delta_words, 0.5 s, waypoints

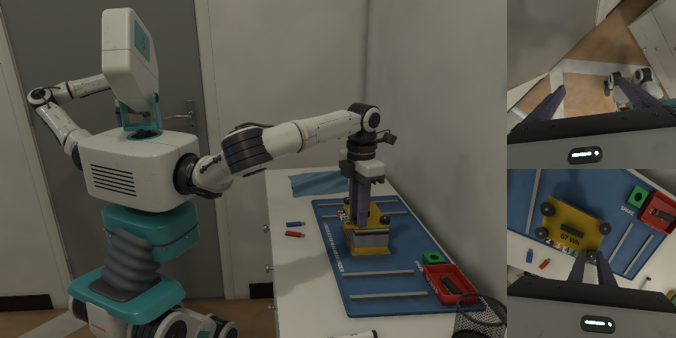R 232 495 884, 0 100 0, 29 0 -96, 24. L -487 453 1522, 0 100 0, 86 0 -52, 128. Base. Camera 610, -2 37 93, 100 6 0

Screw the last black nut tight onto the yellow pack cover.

R right 1 near 1 cw 68 close 6 L right 0 B500500500
